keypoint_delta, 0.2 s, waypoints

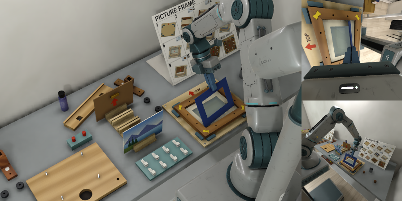R 236 1095 1092, 35 85 -39, 58 -52 -63, 1. Base. Camera 1224, 0 73 68, 100 0 0

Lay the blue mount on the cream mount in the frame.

R509501499498498494491503499 B500500500
